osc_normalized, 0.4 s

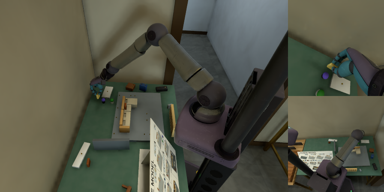R 716 -30 82, 0 0 -100, 95 30 0, 7, tips 15 36 124, 23 58 125, 6 58 125, -10 41 57, -22 41 52. Base. Camera 74 635 889, 31 -66 -68, -89 -46 4

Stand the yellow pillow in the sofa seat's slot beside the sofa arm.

[-0.493, 0.189, 0.160, -0.001, -0.006, 0.072, 1.00, -0.001, -0.020, 0.010, 0.001, 0.011, 0.009, 0.000, 0.007, 0.001, 0.001, 0.006, -0.001, -0.002, 0.006, -0.006, 0.000, 0.000, 0.000]
